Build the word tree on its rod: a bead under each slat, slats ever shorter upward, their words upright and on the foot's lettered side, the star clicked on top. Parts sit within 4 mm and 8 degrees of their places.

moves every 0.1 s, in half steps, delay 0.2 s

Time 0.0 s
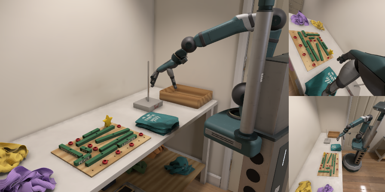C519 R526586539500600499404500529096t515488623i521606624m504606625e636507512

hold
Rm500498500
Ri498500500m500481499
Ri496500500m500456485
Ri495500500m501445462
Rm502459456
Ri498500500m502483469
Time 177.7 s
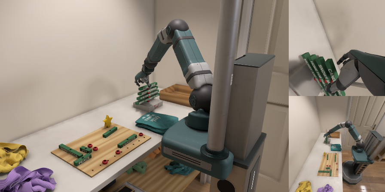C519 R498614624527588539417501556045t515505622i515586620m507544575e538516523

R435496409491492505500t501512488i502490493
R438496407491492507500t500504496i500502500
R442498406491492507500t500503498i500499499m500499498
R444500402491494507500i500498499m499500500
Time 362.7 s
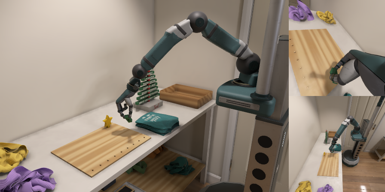C519 R483623533523594474410530531007t515531624i516560625m507545563e566507545

R566488577488566470500
R566492577490566470500
R568496578492566469500
R571498576492566469500
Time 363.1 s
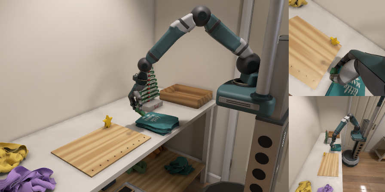C519 R497620548523586454441550564007t515531624i516560625m507545563e571501552

R571500576494566469500
R569504574496566467500
R569508572496566467500
R569512570499566466500
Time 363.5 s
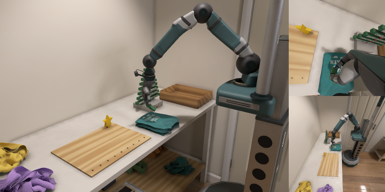C519 R509619561516579441482561577007t515531624i516560625m507545563e573499558

R570516568499564466500
R568520566501564466500
R566524563503564464500
R565528561503566464500
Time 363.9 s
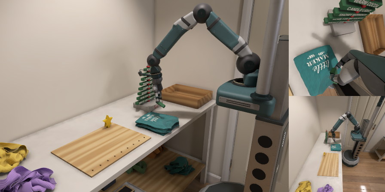C519 R525622578503576435539559571007t515531624i516560625m507545563e575501570

R563532559505564462500
R563536557507564463500
R561538555507562463500
R558540552509562461500
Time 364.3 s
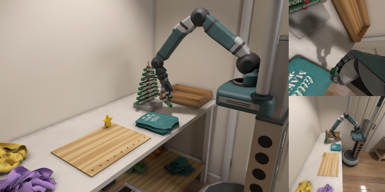C519 R539628591492578438580542543007t515531624i516560625m507545563e574508581

R554542550511560461500
R549542545513556463500
R543538538515550466500
R531534526512538473500
